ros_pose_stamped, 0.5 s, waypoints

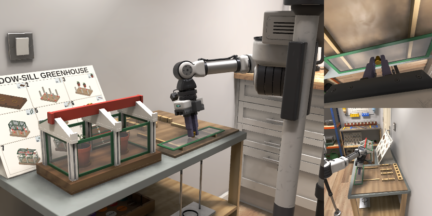R 550 -39 40, -22 0 -98, -1 -100 0, 17. Base. Camera -202 957 446, 65 -72 -25, -74 -67 1
pose: {position: {x: 0.5496, y: -0.0387, z: 0.0403}, orientation: {x: -0.994, y: 0.004, z: 0.109, w: 0.002}}
gripper: {position: 0.0171}
base: {forward: 0.0000, left: 0.0000, turn_left: 0.000}

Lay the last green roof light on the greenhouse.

pose: {position: {x: 0.5486, y: -0.0378, z: 0.0768}, orientation: {x: -0.994, y: 0.004, z: 0.108, w: 0.002}}
gripper: {position: 0.0000}
base: {forward: -0.0001, left: -0.0002, turn_left: 0.000}
